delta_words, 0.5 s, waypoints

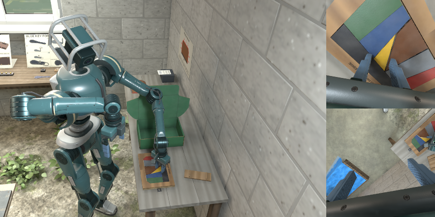R -153 816 840, 0 100 0, 38 0 93, 110. L 55 1276 1131, 0 100 0, -74 0 67, 38. Base. Camera 2064, 3 59 81, 100 -6 0

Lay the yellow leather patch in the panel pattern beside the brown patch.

L up 33 tipaway 0 open 14 B500500500
